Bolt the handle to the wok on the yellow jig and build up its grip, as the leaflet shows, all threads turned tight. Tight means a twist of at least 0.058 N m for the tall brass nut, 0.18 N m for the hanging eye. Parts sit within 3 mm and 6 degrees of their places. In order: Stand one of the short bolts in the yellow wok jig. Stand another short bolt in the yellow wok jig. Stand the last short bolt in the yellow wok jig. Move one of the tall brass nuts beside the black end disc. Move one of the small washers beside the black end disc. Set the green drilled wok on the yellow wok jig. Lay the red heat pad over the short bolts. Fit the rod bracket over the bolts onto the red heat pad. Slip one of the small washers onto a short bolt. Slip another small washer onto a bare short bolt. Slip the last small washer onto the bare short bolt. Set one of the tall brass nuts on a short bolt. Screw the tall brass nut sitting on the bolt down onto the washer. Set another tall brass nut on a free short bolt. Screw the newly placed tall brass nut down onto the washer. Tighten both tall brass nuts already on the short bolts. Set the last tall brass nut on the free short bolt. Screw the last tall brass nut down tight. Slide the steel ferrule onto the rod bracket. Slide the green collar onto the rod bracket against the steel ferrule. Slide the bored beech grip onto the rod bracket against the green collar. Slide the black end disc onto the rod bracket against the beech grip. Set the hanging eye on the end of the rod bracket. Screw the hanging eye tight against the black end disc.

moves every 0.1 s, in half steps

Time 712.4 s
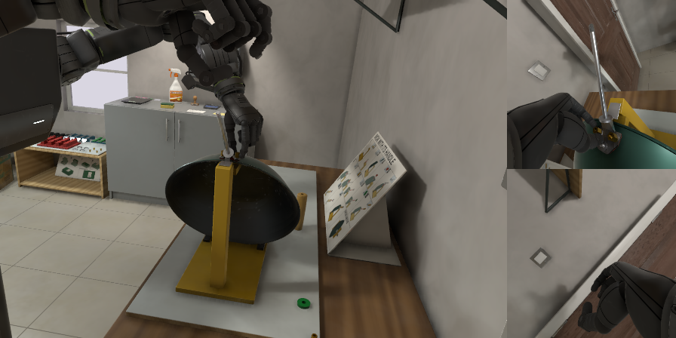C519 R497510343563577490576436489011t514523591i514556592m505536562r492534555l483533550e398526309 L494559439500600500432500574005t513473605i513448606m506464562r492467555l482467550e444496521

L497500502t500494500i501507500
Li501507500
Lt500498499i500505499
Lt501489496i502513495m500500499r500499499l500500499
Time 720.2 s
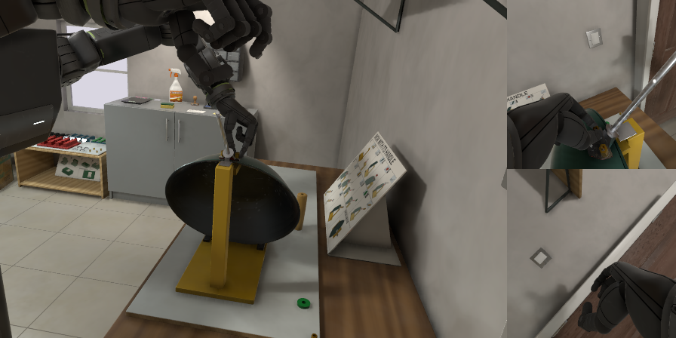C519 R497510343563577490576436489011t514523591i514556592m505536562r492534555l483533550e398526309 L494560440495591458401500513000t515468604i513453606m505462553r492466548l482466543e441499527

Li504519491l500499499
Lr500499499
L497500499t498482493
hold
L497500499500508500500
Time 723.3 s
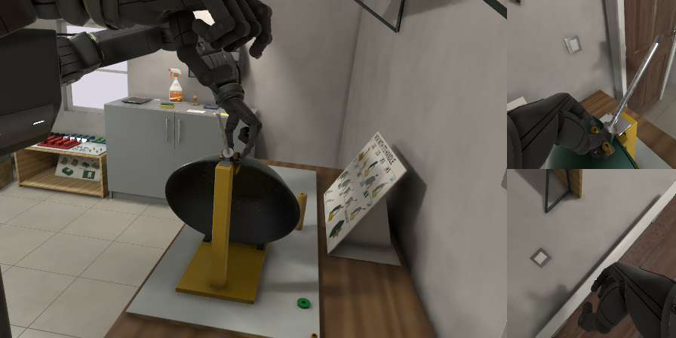C519 R497510343563577490576436489011t514523591i514556592m505536562r492534555l483533550e398526309 L494559439485591461407500537005t514474604i513449605m505462552r492464547l482465542e442503529

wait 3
L498484504500496500500
L496470508503490501500
L492464510508482502500t500499500m500500502r500500501l500501501
L489470512516472502500t500499500i500499500m500501504r500501503l501502502
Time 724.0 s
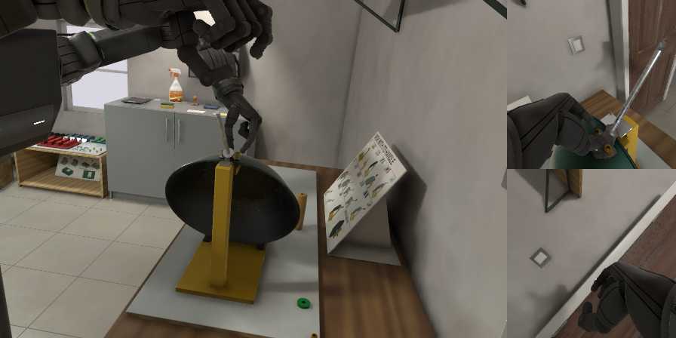C519 R497510343563577490576436489011t514523591i514556592m505536562r492534555l483533550e398526309 L494557440486591461406500534006t513475604i513449605m505462553r492464547l482465542e440501529

L486474512518464502500m500501507l500501504
L488476511520460501500m500500504r500501505l500501503
L487482509520460501500m500500503l500501505e500452464
L487488506522460500500m500500502r500500503
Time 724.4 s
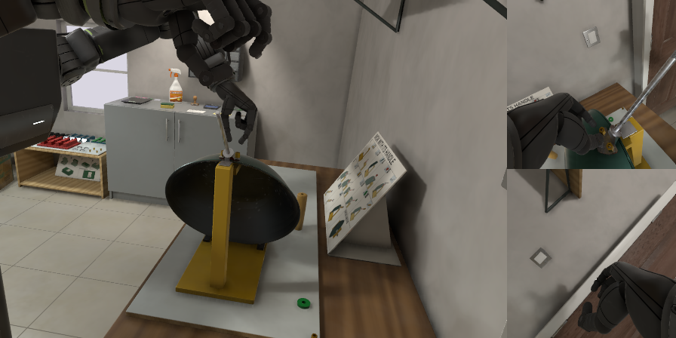C519 R497510343563577490576436489011t514523591i514556592m505536562r492534555l483533550e398526309 L493553442492594468401496514006t513474604i513448605m505463558r492466551l482467546e440494525

L485496503523460502500m500500502l500500503
L486500500523458502500m500500502r500500502
L483504497522458500500m500500502l500500501
L483508497520458501500
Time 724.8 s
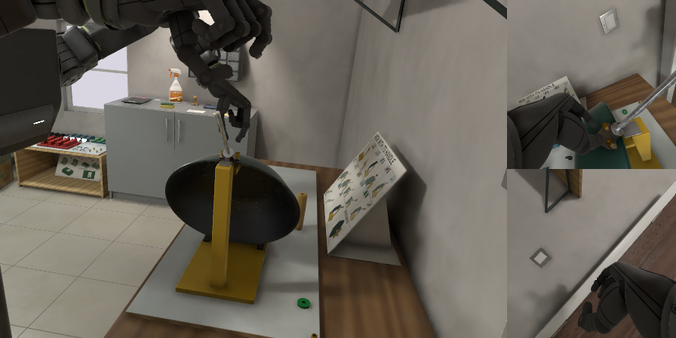C519 R497510343563577490576436489011t514523591i514556592m505536562r492534555l483533550e398526309 L490552442498598481401495486005t513474604i513448605m505464561r492466554l482467550e441487516

L484512494520460501500m500500502
L484512494521460503500r500501501e515472418
L484514491521462503500e508468411
L484512491520464501500e501464408
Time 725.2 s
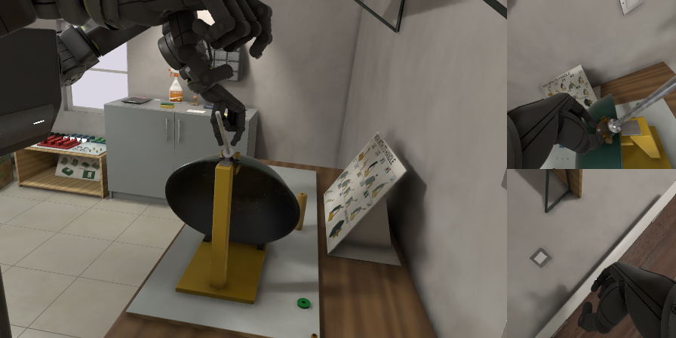C519 R497510343563577490576436489011t514523591i514556592m505536562r492534555l483533550e398526309 L489554442500600491406497465005t513474604i513448605m506464563r492466555l482467550e443482504

L488510493516472502500e497472423
L491506497510480501500e496478440
L494504499506488501500
L497502502
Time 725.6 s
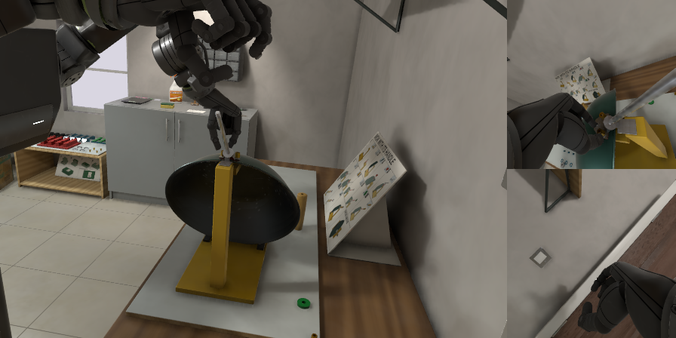C519 R497510343563577490576436489011t514523591i514556592m505536562r492534555l483533550e398526309 L487556440500600499413500451005t513474604i513448605m506464563r492467556l482467550e443477493

hold
hold
hold
hold
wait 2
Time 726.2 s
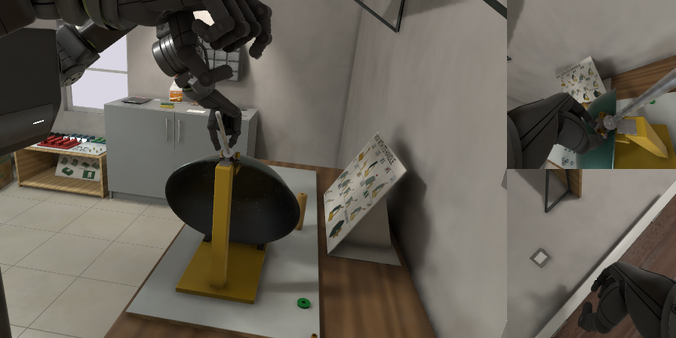C519 R497510343563577490576436489011t514523591i514556592m505536562r492534555l483533550e398526309 L487556440500600500414500449005t513474604i513448605m506464563r492467556l482467550e443477492

hold
L497502502500498500500
L498506501e497494485
L498508501500496500500e493492478
L498508501500496500500e493490478
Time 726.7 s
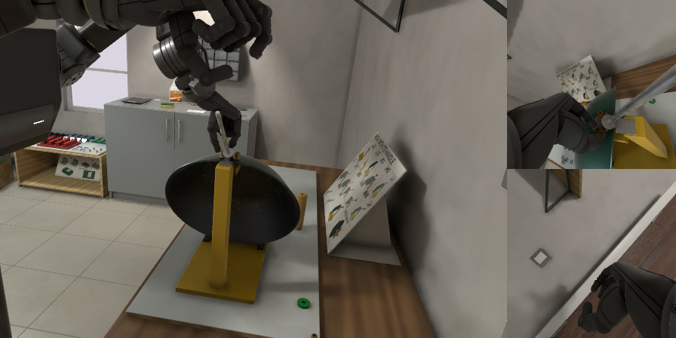C519 R497510343563577490576436489011t514523591i514556592m505536562r492534555l483533550e398526309 L487557440500600500415500448005t513474604i513448605m506464563r492467556l482467550e442476490

L497508502499496498500e498496482
L497510502499496498500
hold
L498504504500498500500
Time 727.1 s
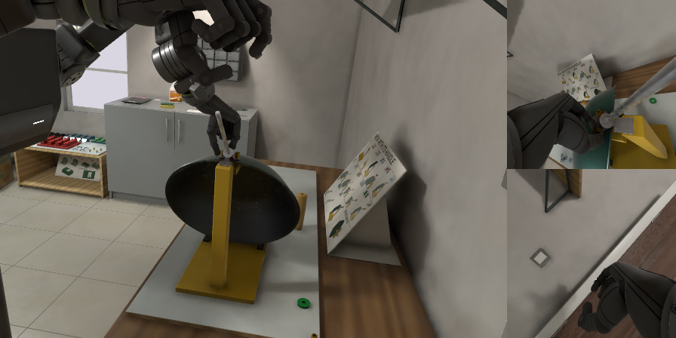C519 R497510343563577490576436489011t514523591i514556592m505536562r492534555l483533550e398526309 L487559440500600500416500446005t513474604i513448605m506464563r492467556l482467550e442476488

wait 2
Lt499498500i500502500
Lt499496500i500504500
hold
L499500503t500496500
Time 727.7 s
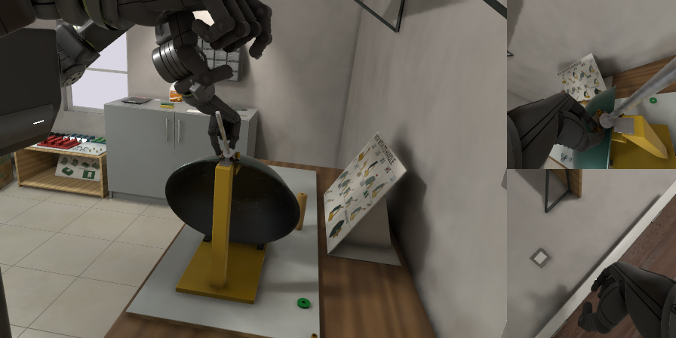C519 R497510343563577490576436489011t514523591i514556592m505536562r492534555l483533550e398526309 L487559440500600500416500446002t512471604i513450605m506464563r492467556l482467550e442476488

Lt500496500i500499500
Lt501496499i501505499m500500499
Lt501489496i502513495m500500498r500500498l500500498
Lt503481492i504521491m500500497l501500498
Lt502480491i504521490m500500497r500500497
Lt503480491i504521490m500500497l501499498
Lm500500497r500500498
Lt503480491r500500498l500500498
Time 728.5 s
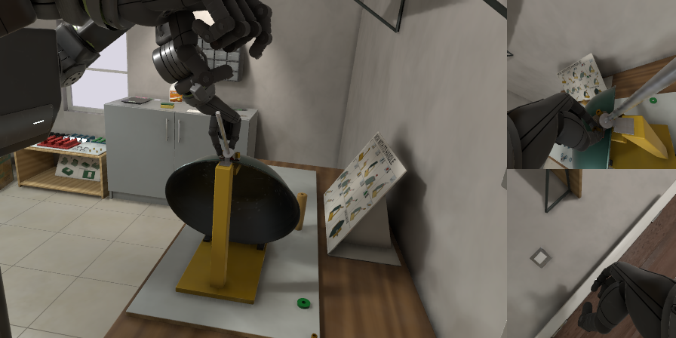C519 R497510343563577490576436489011t514523591i514556592m505536562r492534555l483533550e398526309 L487559440500600500416500446000t512469604i514452605m506463558r492466552l483466547e442476488

Lm500500497r500500498l500500498
hold
Lm500500497r500500498l500500498
hold
L498498501500502500500
L498498501500518500500m500499498r500499498l500499499
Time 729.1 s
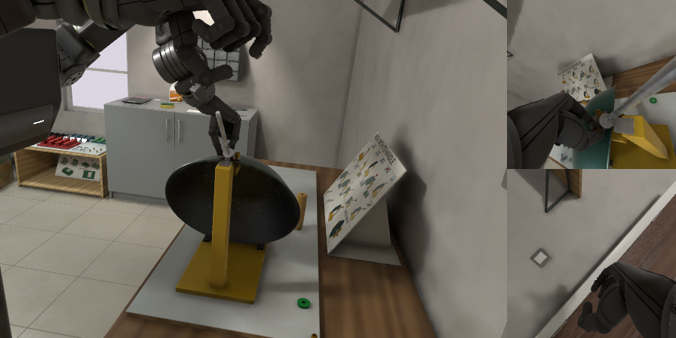C519 R497510343563577490576436489011t514523591i514556592m505536562r492534555l483533550e398526309 L487559440500600500416500446000t512469604i514452605m506463554r492467549l482467544e442476488

L498498501500534500500
L499498503500548500500
L497498502500552500500e502514554
L497498502500554500500e509530568
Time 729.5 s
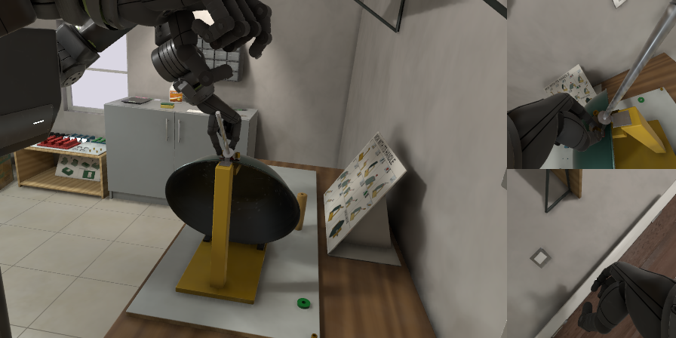C519 R497510343563577490576436489011t514523591i514556592m505536562r492534555l483533550e398526309 L487559440500600500404500471000t513469604i514452605m506462553r492466548l482466543e442476494

L498500501500550500500e515544574
L498498501499536498500r500499499l500499499
hold
hold
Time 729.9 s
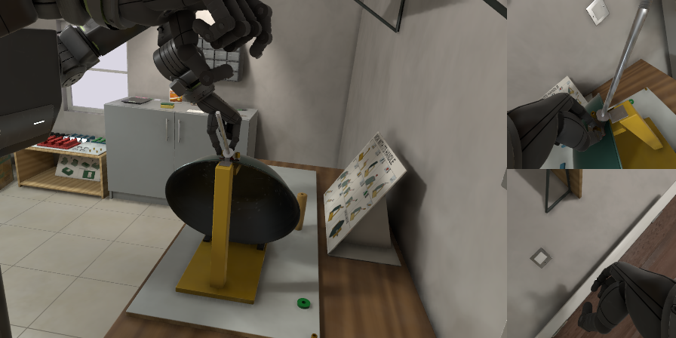C519 R497510343563577490576436489011t514523591i514556592m505536562r492534555l483533550e398526309 L487559440501600500401501489000t513469604i514452605m506462553r492465547l482465543e443482504

hold
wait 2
Lt501489496i501511496
L498498501500496500500t499500500i500501500
L498496501t500501500i500499500
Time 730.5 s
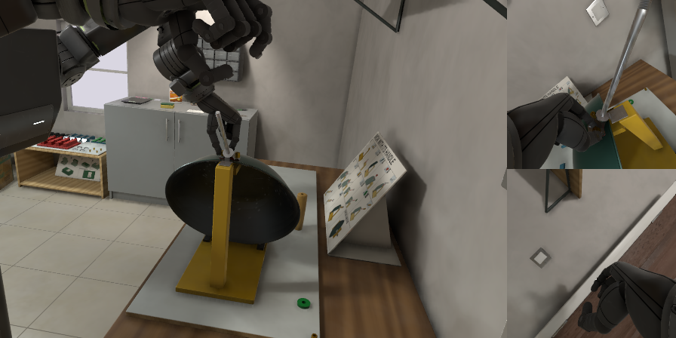C519 R497510343563577490576436489011t514523591i514556592m505536562r492534555l483533550e398526309 L487559440501600500401501489000t513470604i513452605m506462553r492465547l482465543e443482504

L498496501500492500500t500501500i500499500
L497498502500478500500t500501500i500498500
L497498502500466500500
L497498502500470500500
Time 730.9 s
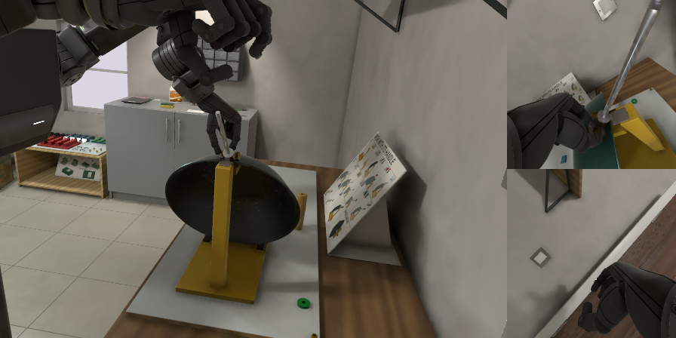C519 R497510343563577490576436489011t514523591i514556592m505536562r492534555l483533550e398526309 L487559440500600500402500479003t513472604i513449605m506462553r492465547l482465543e444481501

L498498501500482500500
Lt500501500m500500501
Lm500501504r500501503l500501503
Li500499500
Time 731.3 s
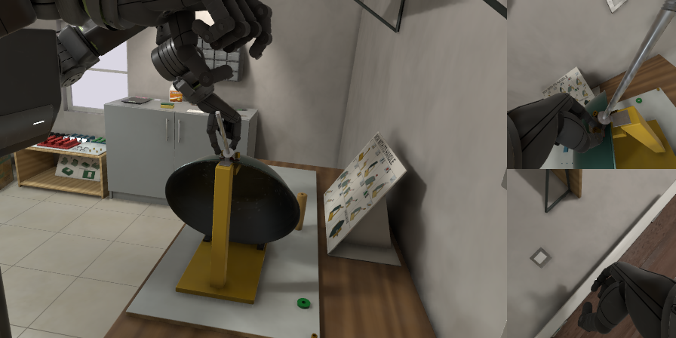C519 R497510343563577490576436489011t514523591i514556592m505536562r492534555l483533550e398526309 L487559440500600500404500471004t512472604i513449605m506463554r492465547l482465543e444481499

Lt500501500m500501506r500501506l500502505
Lm500500504l500500503
Lt500501500m500499503r500501503
L498500504500510500500t500496500i500505500m499500504r500500503l501501503
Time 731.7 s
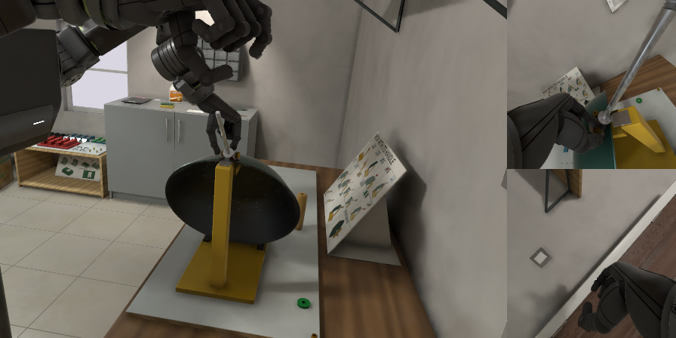C519 R497510343563577490576436489011t514523591i514556592m505536562r492534555l483533550e398526309 L487559440500600500404500471005t512473604i513448605m506463559r492466553l482466548e444481499

L498502504500526500500
L498502504500530500500t500496500i500506500
L497502502500522500500t500499500i500503499
Lt501492497i502511496m500500499r500500499l500500499
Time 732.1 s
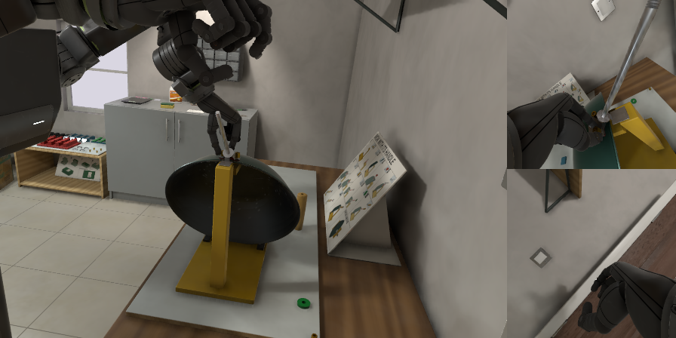C519 R497510343563577490576436489011t514523591i514556592m505536562r492534555l483533550e398526309 L487559440500600500401500483001t512471605i513451606m505464562r492466555l482468550e444482503

Lt502483493i503518492m501500497r500500497l500500498
Lt502479490i504522489
Lt502480491m500500497l501500498
Lt502480491i504522489m500500497r500500498l501500498
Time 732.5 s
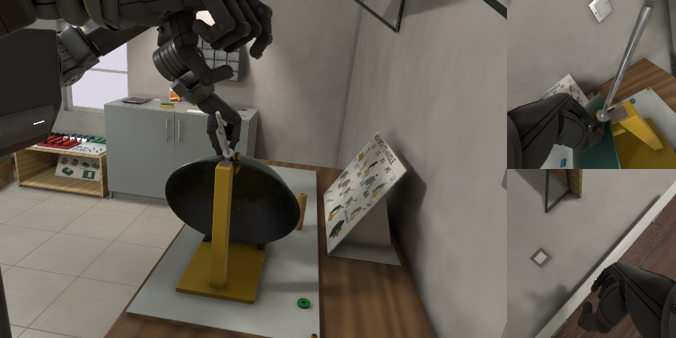C519 R497510343563577490576436489011t514523591i514556592m505536562r492534555l483533550e398526309 L487559440500600500401500486000t512469604i514452605m506464560r492466553l482468548e444482503

Lt502482492i503520490r500500498
L497498502500504500500t503481492m500500497r500500498l500500498
L497498502500508500500
L497498502500512500500m500500497r499500498l500500498
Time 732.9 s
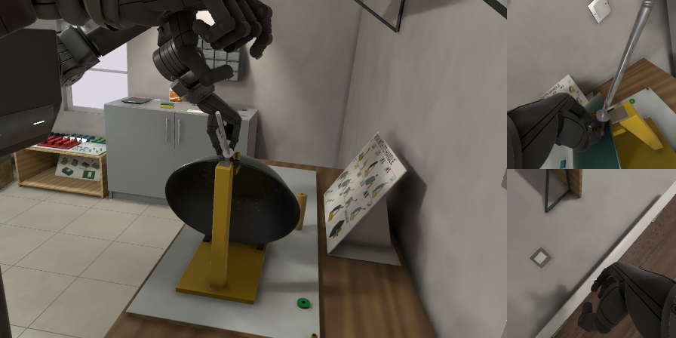C519 R497510343563577490576436489011t514523591i514556592m505536562r492534555l483533550e398526309 L487559440500600500401500488000t512469604i514453605m505463556r492466550l483467546e444482504

L497498502500516500500
L497500502498516501500
L497500502498516501500m500499498r500499498l500499499
L498500501500522500500e506524527
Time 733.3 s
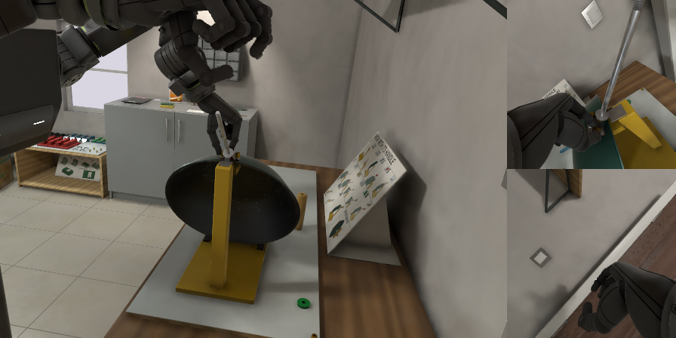C519 R497510343563577490576436489011t514523591i514556592m505536562r492534555l483533550e398526309 L487559440500600500400500496000t512469604i514453605m505463554r492466549l482467544e443483506

L498498501500532500500
L497498502500542500500
L497498502500546500500
L497500502499540498500
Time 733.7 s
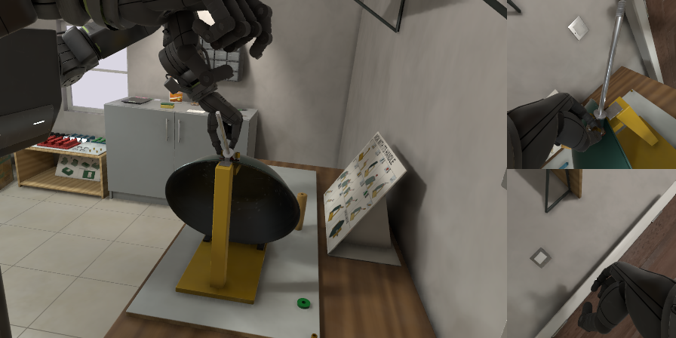C519 R497510343563577490576436489011t514523591i514556592m505536562r492534555l483533550e398526309 L487559440500600501402500518000t512469604i514453605m505462553r492466548l482466544e443487513

hold
Lt504480491r500499499l500499499
hold
hold
L498498501t503484494i502516493r500499500
